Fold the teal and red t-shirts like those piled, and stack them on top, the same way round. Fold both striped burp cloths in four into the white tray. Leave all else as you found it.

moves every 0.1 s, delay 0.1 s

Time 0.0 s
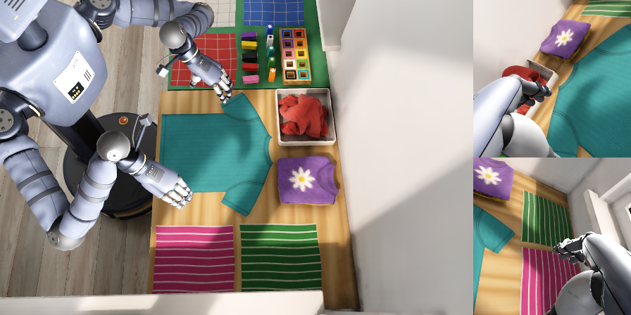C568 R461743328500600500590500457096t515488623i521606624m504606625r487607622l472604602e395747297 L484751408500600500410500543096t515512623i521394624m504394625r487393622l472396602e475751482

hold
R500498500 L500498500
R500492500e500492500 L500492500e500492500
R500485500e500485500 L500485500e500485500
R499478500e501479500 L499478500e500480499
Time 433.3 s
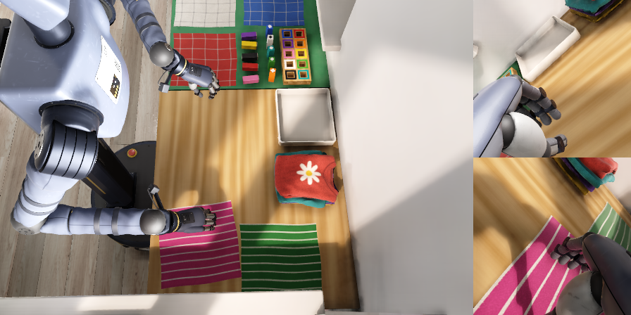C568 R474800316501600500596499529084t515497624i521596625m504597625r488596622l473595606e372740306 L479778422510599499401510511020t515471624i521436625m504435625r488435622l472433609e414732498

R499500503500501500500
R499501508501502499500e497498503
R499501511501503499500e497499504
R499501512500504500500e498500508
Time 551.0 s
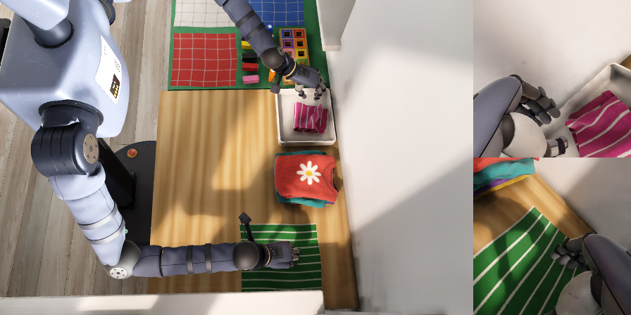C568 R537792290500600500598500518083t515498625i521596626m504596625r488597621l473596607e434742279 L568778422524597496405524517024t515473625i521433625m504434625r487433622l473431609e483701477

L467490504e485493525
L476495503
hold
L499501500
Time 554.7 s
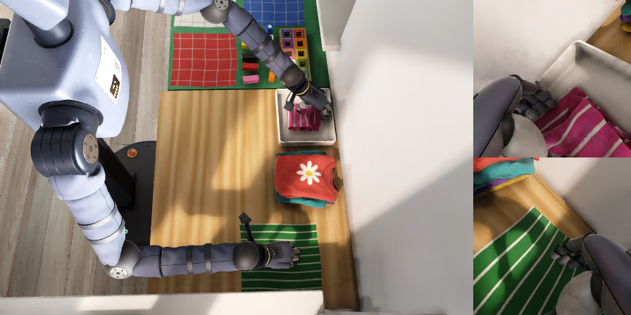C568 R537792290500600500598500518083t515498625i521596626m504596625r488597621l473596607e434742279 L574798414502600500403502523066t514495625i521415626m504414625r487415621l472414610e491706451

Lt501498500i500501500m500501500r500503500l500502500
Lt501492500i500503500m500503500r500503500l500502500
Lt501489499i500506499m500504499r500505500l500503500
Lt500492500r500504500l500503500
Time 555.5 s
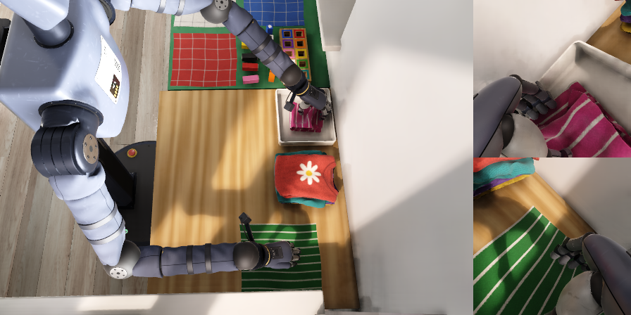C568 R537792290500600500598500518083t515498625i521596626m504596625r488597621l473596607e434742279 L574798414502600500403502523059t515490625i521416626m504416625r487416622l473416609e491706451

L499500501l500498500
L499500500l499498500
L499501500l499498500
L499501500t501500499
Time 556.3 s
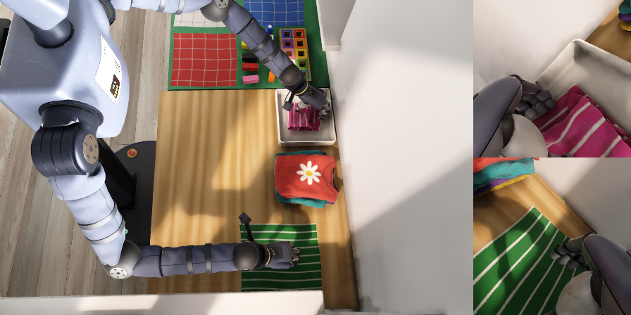C568 R537792290500600500598500518083t515498625i521596626m504596625r488597621l473596607e434742279 L573798415502600500403502523064t515494624i521415626m504415625r487415622l472412609e491705452

L499486501499500499500
L498482503499500497500t500499500
L496480504499500496500
L493481504499500497500
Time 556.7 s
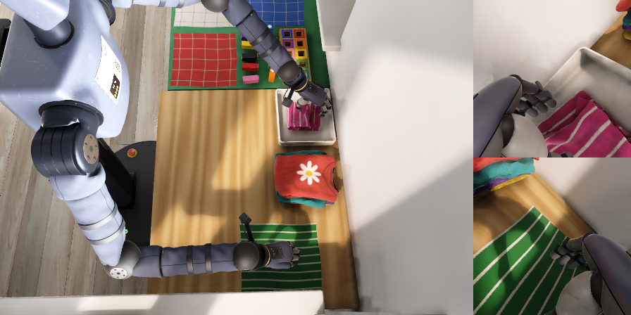C568 R537792290500600500598500518083t515498625i521596626m504596625r488597621l473596607e434742279 L573792415505600499403505523062t515492624i521415626m504415625r487415622l472412609e491701457

L490481505499500497500e496488525
L485480507499500496500e492490531
L477480509499500495500e486494537
L471480511498500495500e481497540
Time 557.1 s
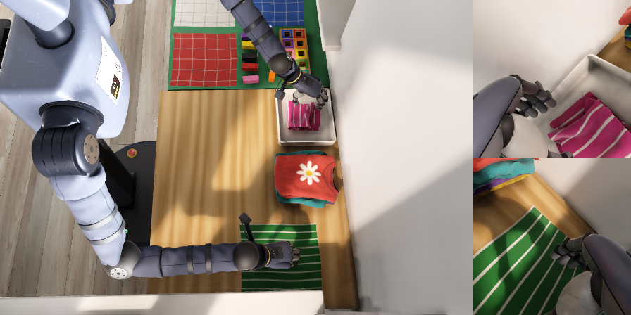C568 R537792290500600500598500518083t515498625i521596626m504596625r488597621l473596607e434742279 L568784418511599498403511523062t515492624i521415626m504415625r487415622l472412609e489697469

L465480512498500494500e477497541
L468483511499500495500
L482491506
hold
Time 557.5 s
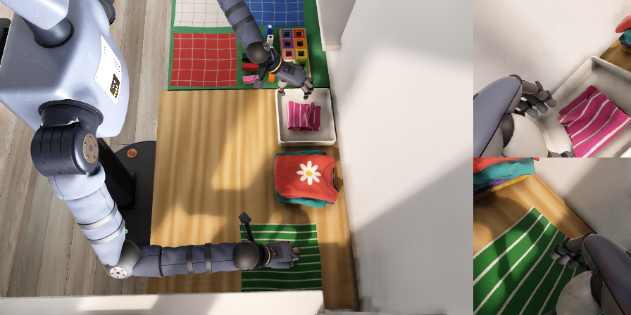C568 R537792291500600500598500518083t515498625i521596626m504596625r488597621l473596607e434742279 L555775422519598496404520522062t515492624i521415626m504415625r487415622l472412609e480695486

hold
hold
hold
R499509500 L494500501500499500500t500496500i500501499m500503500r500503500l500503500
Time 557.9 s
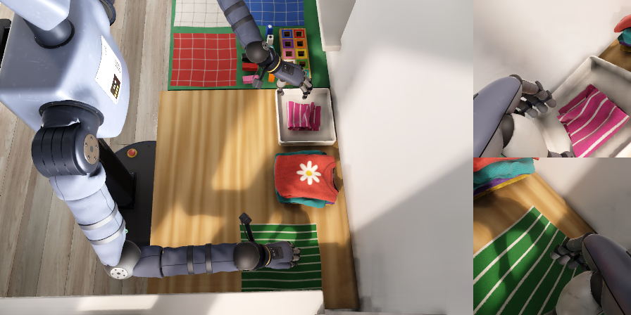C568 R537792290500600500598500518083t515498625i521596626m504596625r488597621l473596607e434742279 L555776422519598496404519522062t515492624i521415626m504415625r487415622l472412609e479695487

R500518500 L488500501500499501500t500488500i500509499m500511500r500511500l500511500
R500519500 L486501501500498501500t500487500i500512500m500512500r500512500l500511500
R500514500 L486500502500498501500t500489500i500512500m500512500r500511500l500510500
R500509500 L485500502500498502500t500497500i500502500m500501500r500504500l500504500
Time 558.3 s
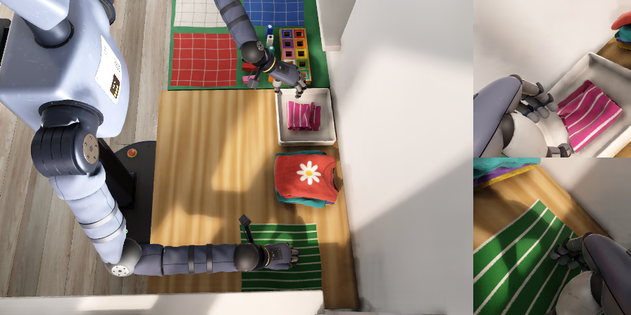C568 R537798290500600500598500518083t515498625i521596626m504596625r488597621l473596607e435743281 L550776422518598497404518520040t515481624i521425625m504426625r487426622l472423609e477696488

R499505500 L486500501t501487498i500506499m500503499r500503500l500503500
R493502501 L486501501500499501500t500498500i500503500m500502500
R486502502 L485501501500498502500t500493498i500506499m500505499
R481501502 L485500501t499504501i500500501m500501501
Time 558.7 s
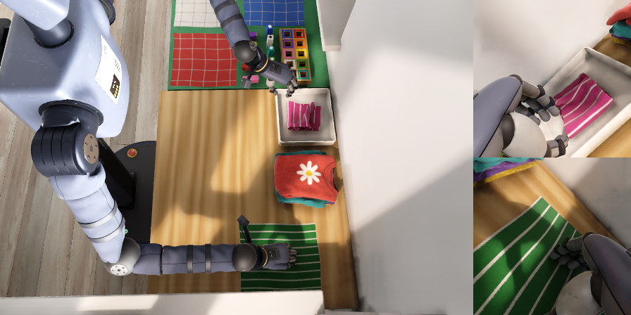C568 R535800291501600500598499518083t515498625i521596626m504597625r488597621l473596607e434743281 L544776423516599497403516518028t516473624i521431625m504430625r487430622l472427609e475696491

R478501502t501499500 L485500501501499501500e497499504
R477501502m500499501 L485500501501498501500m500499500e497499504
R476501503 L485500501500498502500e497499504
R473502504 L484501501e496498505
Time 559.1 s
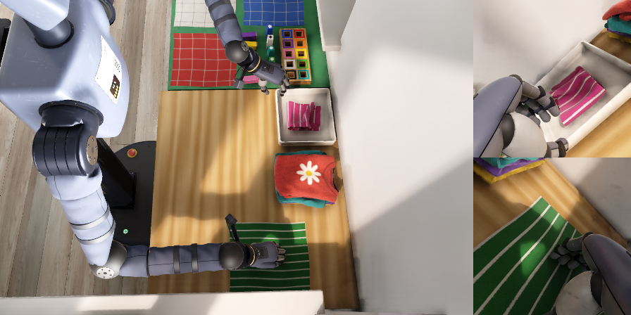C568 R527800291501600500598499518084t515497625i521596626m504597625r488597621l473596607e425743279 L537776423514599498402514516030t515476624i521431626m504431625r487430622l472428609e473696493

R470502505m500499500r500498500l500499500 L484501502501499502500e495500505
R466502506t500505501i500498500m500498500r500495500l500498501e469499502 L484501501501498502500e495502504
R465502507t500509501i500496501m500497500e467499503 L484501500e495502504
R467501508e470497502 L483501501500499501500e495501504
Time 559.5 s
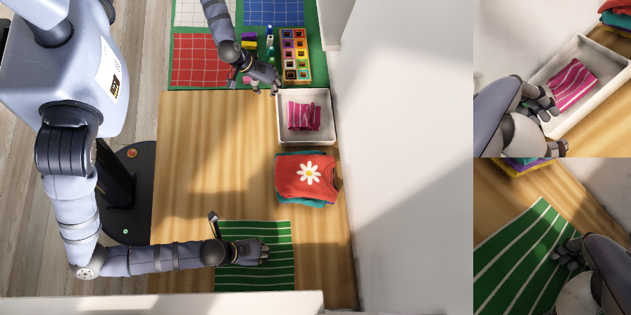C568 R514800294501600500598499518081t515500625i521595626m504597625r488593621l473593608e413743279 L530776424512599499402512513030t515476624i521431626m504430625r487430622l472428609e471696495

R470502510i500498500e473496503 L483502502500498502500
R475502513t501499500m500499500r500499500l500499501 L483503501
R479502516t501497499r500498500 L483503500500499501500
R482502519i500501500l500498501 L483503501500498501500
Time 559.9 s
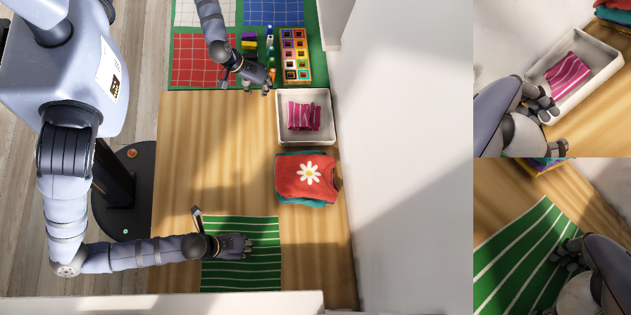C568 R502800298500600500598500518072t514506626i521592626m504595625r488592621l473593608e401742280 L523777424510600499401510511030t515476624i521431626m504430625r487430622l472428609e469697497

R484502523t501497500m500499500r500498500 L483503501500498502500
R487502527t501498500m500498500r500498500l500498501 L483503501501499502500
R489502529r500498500 L482504501501499502500
R492502531 L482505501500499502500
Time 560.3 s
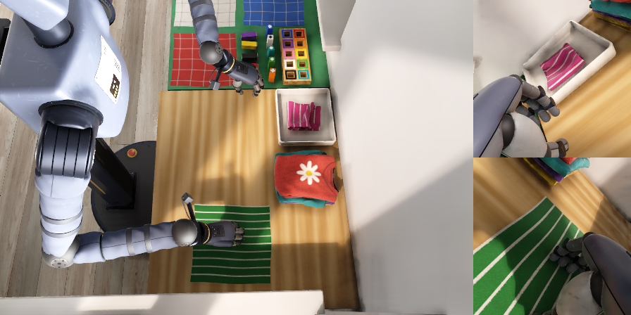C568 R496800308501600500598499518074t514503625i521593626m504593625r488589621l473591609e395743286 L515778425508600500401508509030t515476624i521431626m504430625r487430622l472428609e466699498

R494502533t501499499i500500499 L482505501500498502500e497502502
R496502536 L481504501
R497501540t501499500 L481504501500499501500
R497501543500499501500t501501500i500498500m501499500r500498500l500498500 L481505501500499502500
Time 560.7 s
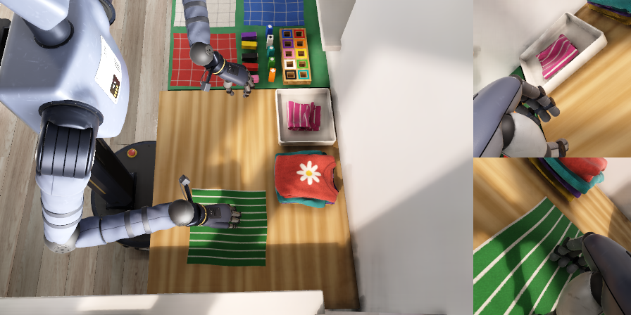C568 R493800322501600500598499518075t514502624i521593625m503592625r488588621l473590609e392747295 L507780425506600500400506507030t515476624i521431626m504430625r487430622l472428609e464700499

R498501542 L483505501500499502500
R499501527r500498500 L489503500
R500501510500499500500t500501500m500499500r500498500l500499500
Ri500499500
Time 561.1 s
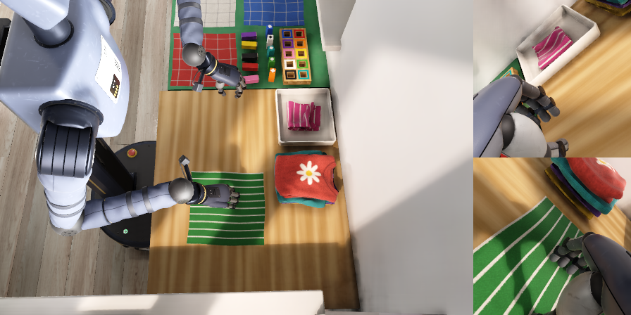C568 R492800336500600500598500518072t515503624i521591625m504591625r488586621l473588609e392751307 L501782425504600500400504506030t515476624i521431626m504430625r487430622l472428609e462702501

Rt500501500
Rm500499501
Ri500499500l500499500
Rr500499500
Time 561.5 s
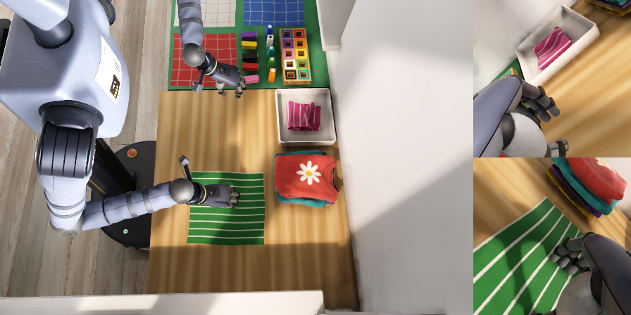C568 R493800336501600500598499519071t515504624i521590625m504591625r488585621l473587609e392751307 L501782425504600500400504506030t515476624i521431626m504430625r487430622l472428609e462702500

Rt500501500m500499500 L501500500
Ri500499500
Rm500499500
Rt500501500
Rm500498500r500499500l500499500
R499501507e502501500
R499501521e506503502
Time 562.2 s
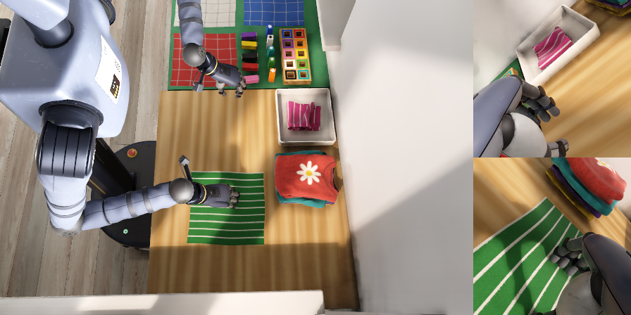C568 R493800336501600500598499519069t515505624i521589625m504590625r488584621l473586609e392751307 L501782425504600500400504506030t515476624i521431626m504430625r487430622l472428609e462702500

R499501532t500501500i500499500e508504506
R499501536r500499500e511504505
R499501537t500502500e515504501
R499501536501499501500l500499500e518505499
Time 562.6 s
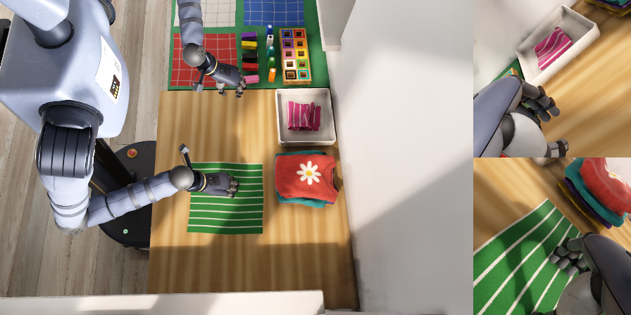C568 R492800347501600500598500519068t515505624i521588625m504588625r488583621l473585609e395752308 L501782425504600500400504506030t515476624i521431626m504430625r487430622l472428609e462702501

R499501535i500499500m500499500e516505505
R500501535r500499500e516505508
R499501536e519505506
R499501536500499500500t500501500i501499500m501499501l500499500e523505504
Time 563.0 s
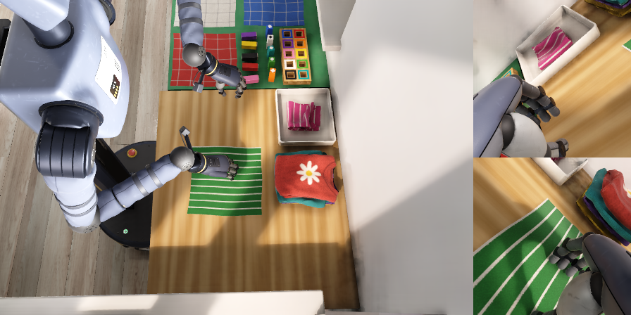C568 R491800362500600500598500520066t515506624i520588625m503587624r488582621l473584609e402754310 L501782425504600500400504506030t515476624i521431626m504430625r487430622l472428609e462702500

R499501535e525505504
R499501534r500499500e527504506
R499501527t500502500i500499500m500499500e522502505
R500501513
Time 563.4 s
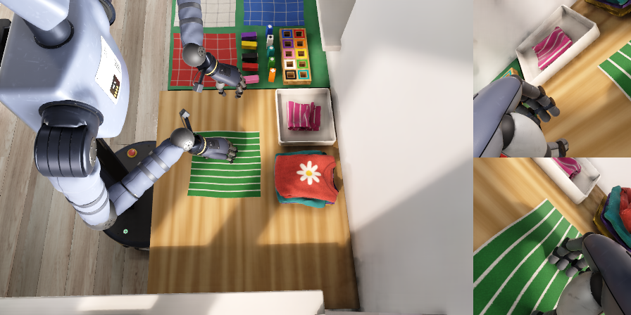C568 R491800377501600500598500520064t515507624i521587625m504586625r488582621l473583609e412757313 L501782425504600500400504506030t515476624i521431626m504430625r487430622l472428609e462702500

Rr500499500l500499500
R500501500i500499500
Rt501502500
R500498500
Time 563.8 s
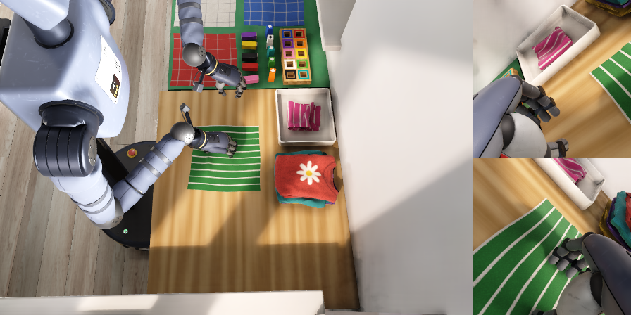C568 R491800381500600500598500520063t514508624i521586625m504586625r488581621l473582609e415757313 L501782425504600500400504506030t515476624i521431626m504430625r487430622l472428609e462702500

R500494499r500499500e505500494
R501489497i500499500m500499500l500499500e509499491
R501487497t500492500i500507500m500507500r500512500l500511499e510499491
R500490498t500488500i500511500m500511500r500516500l499515497e507499494
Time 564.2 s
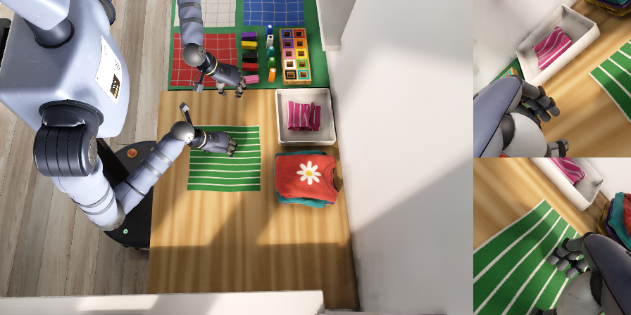C568 R491798380500600500598500520060t515509624i521585625m504585625r488580621l473582609e417757311 L501782425503600500400503506030t515476624i521431626m504430625r487430622l472428609e462702500

Rr500514500
R500499500
Rl500503499
hold
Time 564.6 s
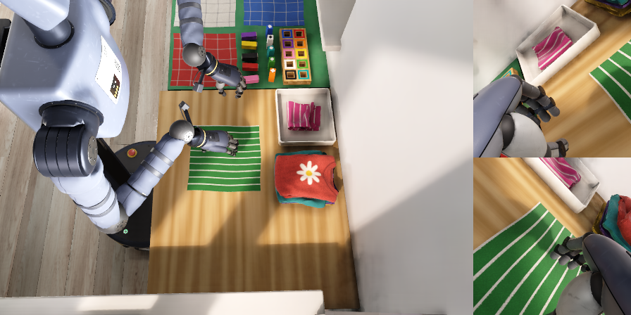C568 R491795380500600500598500521082t515498624i521596625m504596625r488596622l472594607e419756310 L501782425504600500400504506030t515476624i521431626m504430625r487430622l472428609e462702501

R501497492t500511500i500491500m500491500r500492500l500490502 L499502493
R502493480500502500500t500514500i500487500m500487500r500488500l500490503 L496504482e513508486
R503491471500504500500t500513500i500488500m500488500r500488500l500491502 L494506475500500501500
R502492469500504500500t500512500i500488500m500488500r500488500l500489500 L494507473
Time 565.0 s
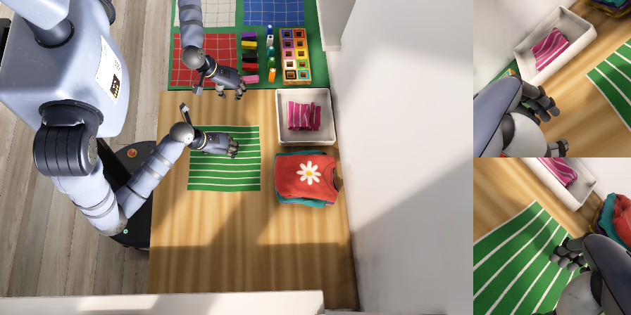C568 R491794376500600500598500519066t515506624i521588625m504588625r488589622l472588609e418756307 L500783422503600500400504506030t515476624i521431626m504430625r487430622l472428609e464704498

R502493471500504500500t500511500i500488500m500488500r500488500l500488500 L494508474
R502495473500504500500t500510500i500489500m500488500r500488500l500490500 L494509476500500501500
R502498474500504500500t500507500i500495500m500496500r500495500l500495500 L494509478
R502500474500504500500t500502500i500497500m500497500r500496500 L495509480e509512479
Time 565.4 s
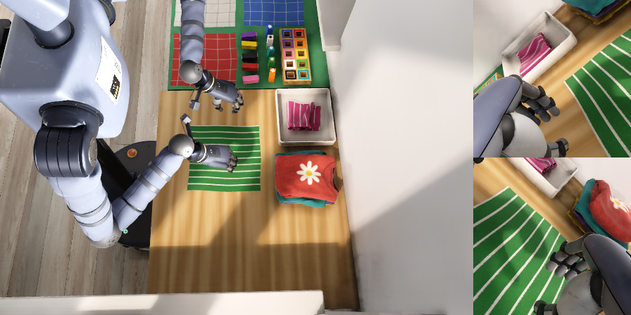C568 R492791364500600500599500513037t515520624i521573625m504573625r488574622l472575609e416753299 L498786411502600500400502506030t515476624i521431626m504430625r487430622l472428609e470711489

R502502474500504500500t500502500 L495510480500500501500e508511480
R501504475500505500500t500503500i500497500 L495511481e506512480
R501506476499505500500t500501500i500499500 L495511482e505512481
R501507477499505500500t500504499i500498499m500499500 L496511484500500501500
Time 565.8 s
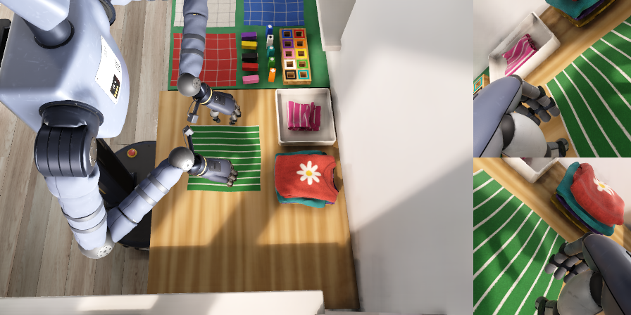C568 R493791352500600501600500507030t515524624i521569625m504570625r488570622l472572609e413750292 L496790402501600500400501506030t515476624i521431626m504430625r487430622l472428609e473716481

R501507483500504500500t500499500i500501500e497494489 L497509488
R501503492t500499500e500496494
hold
L500500500
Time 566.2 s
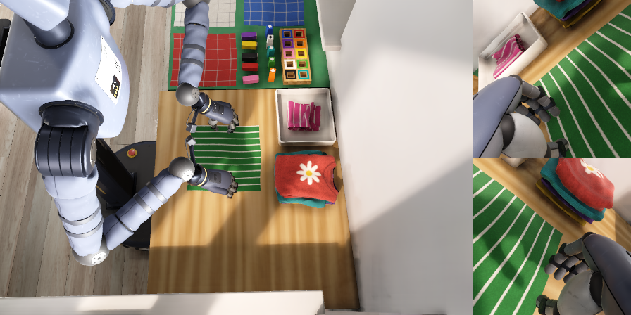C568 R494794345500600500600500501029t515525624i521569625m504569625r488570622l472572609e411748288 L495794397500600500400500506030t515476624i521431626m504430625r487430622l472428609e474719475

hold
hold
R503504502500497500500 L503503504500501500500
R506507503500495500500 L506507509500502500500
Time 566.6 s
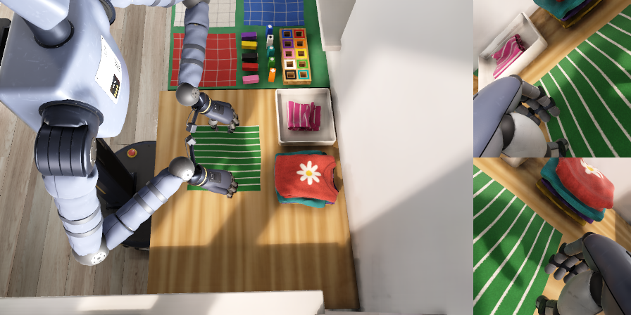C568 R494794345500600500600500502029t515524624i521569625m504569625r488570622l472572609e411748288 L495794397500600500400500506030t515476624i521431626m504430625r487430622l472428609e474719475

R507508503500496500500 L506508510500503500500
R505508503500497500500 L504508507
R502507502 L502507503
R500507500 L500507500
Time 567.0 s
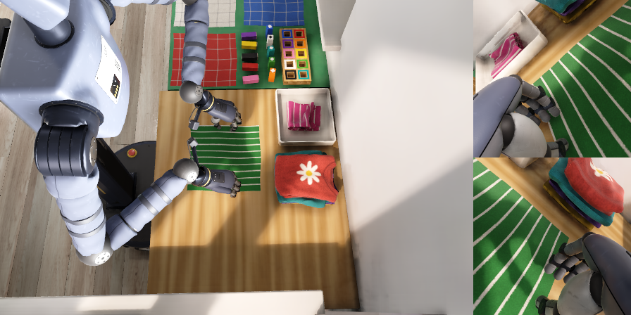C568 R496797347500600500600500508029t515524624i521569625m504569625r488570622l472572609e414748288 L497797400500600500400500509030t515476624i521431626m504430625r487430622l472428609e473719478

R500507500 L500507499
R500507500 L500507500
hold
Rm500501500 Li500499500
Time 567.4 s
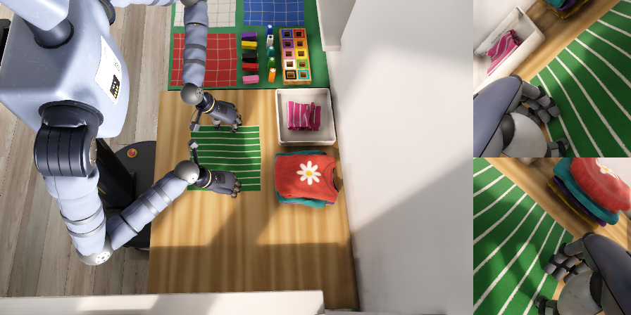C568 R497800347500600500600500508029t515524624i521569625m504569625r488570622l472572609e414749288 L497800400500600500400500509030t515476624i521431626m504431625r487430622l472428609e472720477

hold
hold
Rt500504500i500496500m500496500r500495500l500495500 Lt500495500i500505500m500504500r500505500l500505500
hold
Ri500495500m500496500r500495500l500495500 Lt500495500i500506500m500504500r500505500l500505500
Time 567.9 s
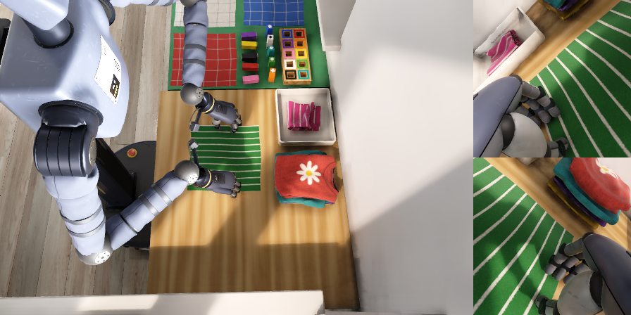C568 R496800347500600500600500508026t515526624i521568625m504567625r488567622l472569609e414749288 L497800400500600500400500509026t515474624i521433626m504433625r487433622l472430609e472720477

Rt500503500i500495500m500496500r500495500l500495500 Lt500495500i500506500m500504501r500505500l500506500
Rt500503500i500495500m500496500r500495500l500495500 Li500506500m500504501r500505500l500506500
Rt500503500i500495500m500496500r500495500l500495500 Lt500496500i500506500m500505500r500505500l501506500
Rt500504500i500495500m500496500r500495500l500494500 L499503501t500495500i500507500m500506500r500506500l501506500
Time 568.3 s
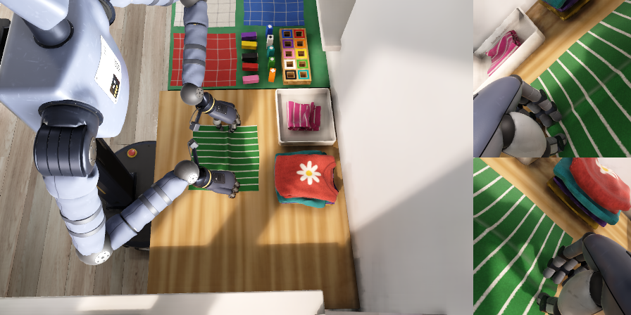C568 R496800347500600500600500508018t515529624i521562625m504562625r488561622l472563609e414749288 L497800400500600500400500509016t515469625i521439626m504438626r487439622l472438609e472720477

Rt500504500i500495500m500496500r500495500l500494500 Lt500495500i500507500m500505500r500506500l500506500
Rt500504500i500494500m500496500r500494500l501494500 Lt500494500i500508499m500505500r500506500l500506500
Rt500504500i500494499m500496500r500494500l501494500 Lt500494500i500502499m500506500r500506500l500506500
Rt500504500i500493499m500496500r500494500l500494500 Lt500493499m500506500r500506500l500506500
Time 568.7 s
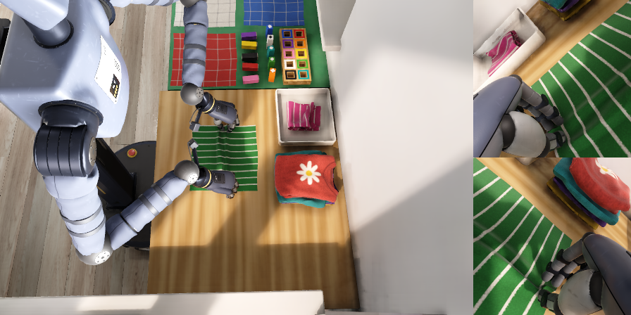C568 R497800347501600500600499508008t515533624i521556626m504557625r488554622l472556609e414749288 L497800400501600500400501509006t515465625i521445626m504444626r487446622l472445610e472720478

Rt500505500i500494499m500496500r500494500l500494500 Lt500492499m500506499r500506500l500505500
Rt500505500i500495500m500495500 Lt500491499m500506500
Rt500506500i500495499m500495500 Lt501490497i500505499m500502499
Rt500507499i500494498m500495500 Lt503477491i499513496m501506497
